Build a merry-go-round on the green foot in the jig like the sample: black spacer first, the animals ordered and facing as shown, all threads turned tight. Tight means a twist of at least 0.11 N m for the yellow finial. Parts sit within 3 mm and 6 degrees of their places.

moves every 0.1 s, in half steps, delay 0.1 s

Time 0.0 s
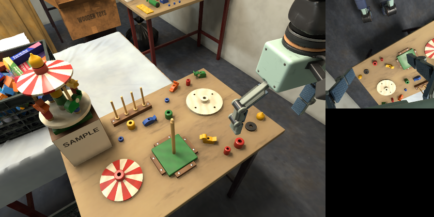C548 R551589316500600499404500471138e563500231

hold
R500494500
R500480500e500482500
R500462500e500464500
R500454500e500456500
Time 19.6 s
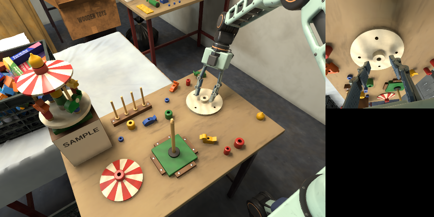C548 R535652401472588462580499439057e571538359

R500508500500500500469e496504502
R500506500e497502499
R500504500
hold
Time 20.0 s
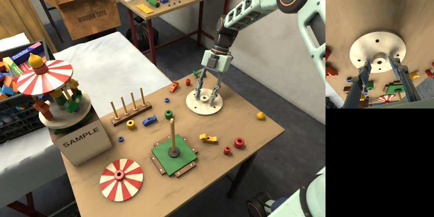C548 R535654401472588462580499439043e570539360

hold
hold
hold
hold
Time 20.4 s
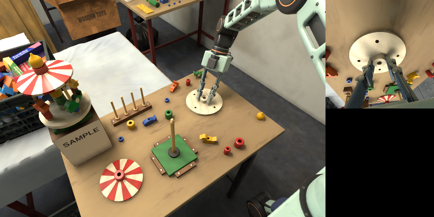C548 R535654401472588462580499440035e570539360

R500484500
R499466498501500502500
R497442495
R493422488500502500500
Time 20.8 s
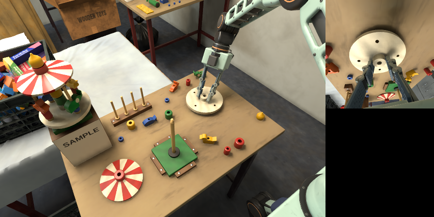C548 R535648401471588462580500439035e571534357

R486410478
R479408466500504500500
R473410455498506501500
R471416447498506501500
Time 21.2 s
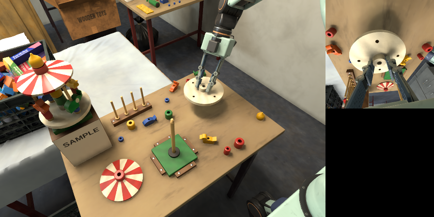C548 R531628394470588464577500437035e571519347

R465422441498506501500
R462428436499506498500
R461436430497506499500
R459438426498508501500
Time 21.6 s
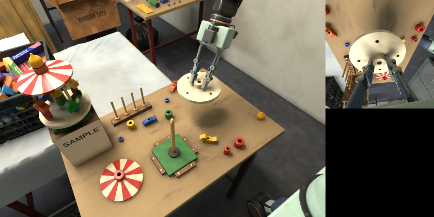C548 R523613380469589465574500433035e570505333

R457444423498508501500
R454448420500508500500
R453456419498506501500
R454460416498506501500
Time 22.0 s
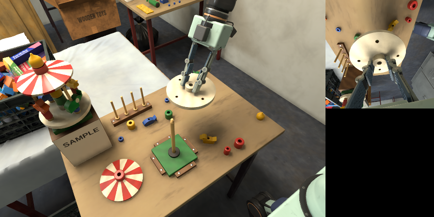C548 R514602363467589468570500429035e570495317

R452468412
R452474412499504498500
R456488421
R463502433498502501500
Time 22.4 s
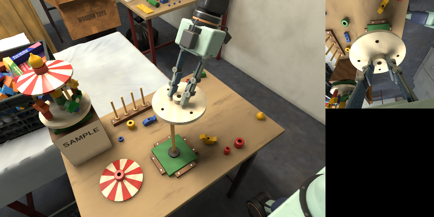C548 R504596345467589469568499426035e570490304

R475514454
R486520475
R495514491
hold
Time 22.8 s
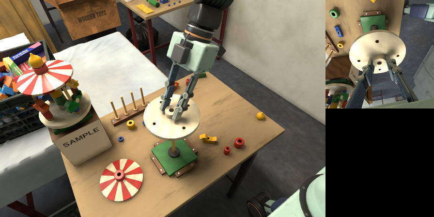C548 R500600338466588468567499426035e569489302

R501500502
hold
hold
R500498500
R500504500
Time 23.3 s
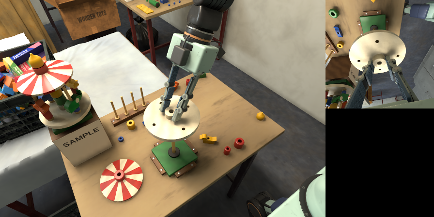C548 R500600338466588468567499426035e569490303

R501516502
R501528502
R500532500
R500540500502500499500
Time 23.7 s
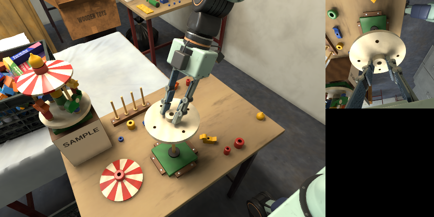C548 R500605339466588468567499426035e568491306

R500550500
R500562500
R500570500e478520539
R502576499
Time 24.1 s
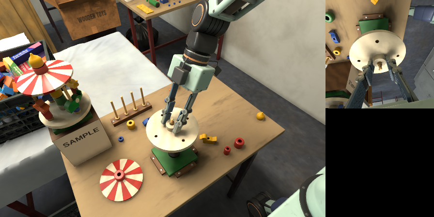C548 R500618338466588468567499426035e565494313

R502576499
R501576502
R501578502
R500572500
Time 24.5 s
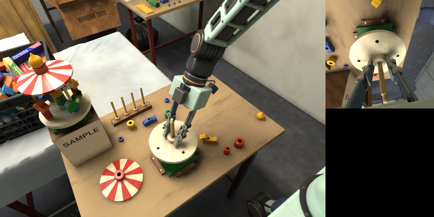C548 R500635338466588468568499426035e560501325

R500558500
R502544499
R501530502
R501516502
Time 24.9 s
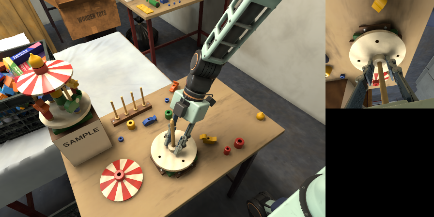C548 R500646338466588468567499426035e559507333

R500508500
R500504500500500500513
hold
hold
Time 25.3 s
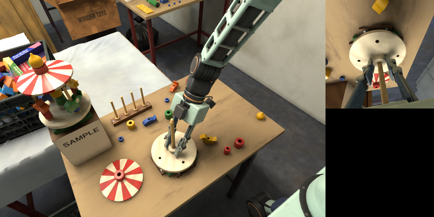C548 R500647338466588468567499426042e558508334

hold
hold
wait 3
R506484506
R513468511
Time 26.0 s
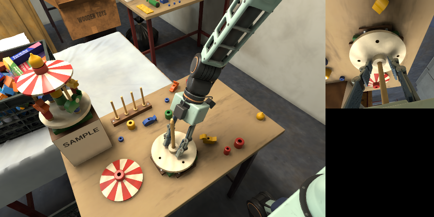C548 R501646339466588468567499426048e559508333

R518454520
R517452532503498496500
R509460554509496491500
R498476572514492483504
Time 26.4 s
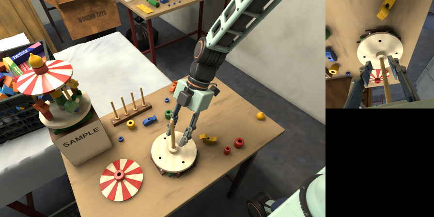C548 R504636346469590471568500427048e561503327

R490494581518490479500e449508490
R486506583523488476500
R483514580528488476500
R480520580529488477500
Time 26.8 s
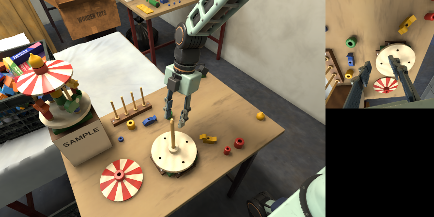C548 R501637364487598484574499433052e549506326

R477526582525488479500
R476530577521490484500
R482530563515494490500
R488524541509498495500
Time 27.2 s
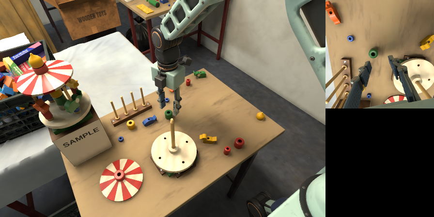C548 R497643380500600497579499438052e538514328

R493512520
R497504506
hold
hold
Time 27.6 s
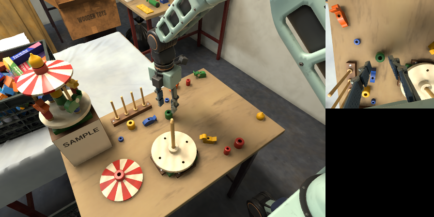C548 R496644382500600499579499439052e536516329

R502516499
R502532499
R500540500
R500536500
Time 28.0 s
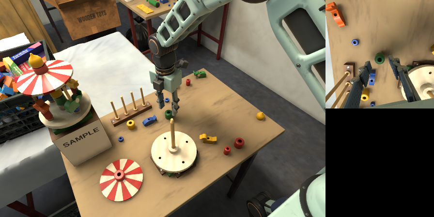C548 R496650382500600499579499438052e535519331

R500526500
R500516500500500500470
R500508500
hold
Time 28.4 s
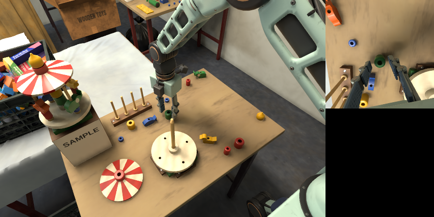C548 R496654382500600499579499438041e534521333

hold
R500500500
hold
hold
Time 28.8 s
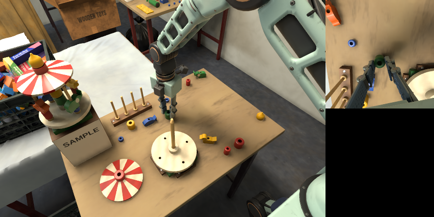C548 R496654382500600499579499438030e534521333

R500484500
R501462497
R501436486500498500500
R502418474500496500500e519448455
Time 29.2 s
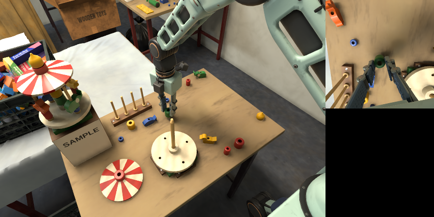C548 R496646381500600499579500439030e536517330

R503408460499494498500
R505406447499492498500
R505410438499490498500
R505414431497490499500
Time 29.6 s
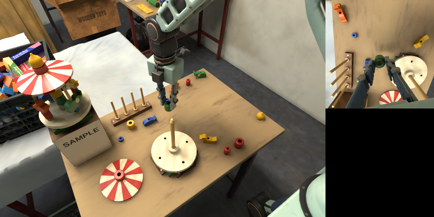C548 R497627371500600500583500444030e543503317

R505418426497490499500
R507422425499490498500
R506422419499490498500
R506430419497490499500
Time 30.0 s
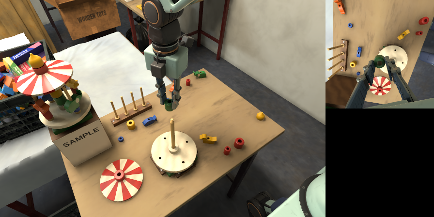C548 R499609354501600500587500450030e554493303

R504440425
R504454434497496499500
R503476448
R501496470
